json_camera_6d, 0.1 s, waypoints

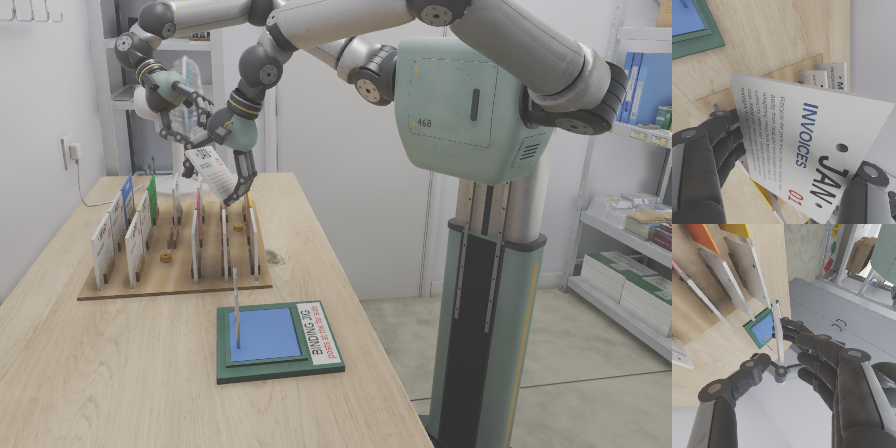R -275 -182 1044, 62 75 -23, 75 -65 -13, 30, tips 0 -24 145, 23 23 146, 0 23 146, -23 23 147. L -236 -78 996, -45 82 34, -88 -48 0, 78, tips 0 46 145, 23 -49 146, 0 -50 147, -23 -50 147. Base. Camera 485, 3 -94 -34
{"right": {"position": [-0.275, -0.182, 1.044], "rotation": [0.248, 0.097, 0.964, 0.749, -0.651, -0.127], "gripper": 0.030, "thumb": [0.000, -0.024, 0.145], "index": [0.023, 0.023, 0.146], "middle": [0.000, 0.023, 0.146], "ring": [-0.023, 0.023, 0.147]}, "left": {"position": [-0.236, -0.078, 0.996], "rotation": [-0.164, 0.297, -0.941, -0.876, -0.482, 0.000], "gripper": 0.078, "thumb": [0.000, 0.046, 0.145], "index": [0.023, -0.049, 0.146], "middle": [0.000, -0.050, 0.147], "ring": [-0.023, -0.050, 0.147]}, "base": [0.000, 0.000, 0.000]}

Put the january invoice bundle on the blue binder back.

{"right": {"position": [-0.275, -0.183, 1.040], "rotation": [0.250, 0.108, 0.962, 0.752, -0.648, -0.123], "gripper": 0.030, "thumb": [0.000, -0.024, 0.144], "index": [0.023, 0.023, 0.146], "middle": [0.000, 0.023, 0.146], "ring": [-0.023, 0.023, 0.146]}, "left": {"position": [-0.238, -0.082, 1.001], "rotation": [-0.165, 0.296, -0.941, -0.871, -0.490, -0.002], "gripper": 0.064, "thumb": [0.000, 0.042, 0.145], "index": [0.023, -0.046, 0.147], "middle": [0.000, -0.043, 0.147], "ring": [-0.023, -0.044, 0.147]}, "base": [0.000, 0.000, 0.000]}
